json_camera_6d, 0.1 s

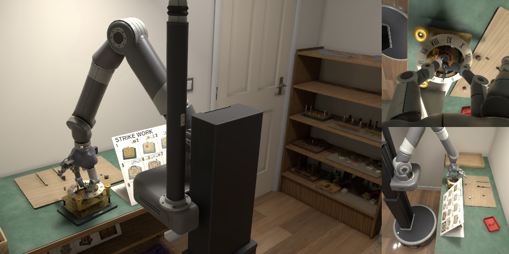R -424 232 1435, -7 90 44, -80 -32 51, 27, tips 0 -26 176, 30 124 157, 0 24 178, -30 125 157. Base. Camera 842, 3 -94 -35
{"arm": {"position": [-0.424, 0.232, 1.435], "rotation": [-0.600, 0.311, -0.737, -0.797, -0.318, 0.514], "gripper": 0.027, "thumb": [0.000, -0.026, 0.176], "index": [0.030, 0.124, 0.157], "middle": [0.000, 0.024, 0.178], "ring": [-0.030, 0.125, 0.157]}, "base": [0.000, 0.000, 0.000]}

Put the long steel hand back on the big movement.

{"arm": {"position": [-0.424, 0.219, 1.430], "rotation": [-0.599, 0.311, -0.738, -0.797, -0.318, 0.513], "gripper": 0.027, "thumb": [0.000, -0.026, 0.176], "index": [0.030, 0.124, 0.157], "middle": [0.000, 0.024, 0.178], "ring": [-0.030, 0.125, 0.157]}, "base": [0.000, 0.000, 0.000]}
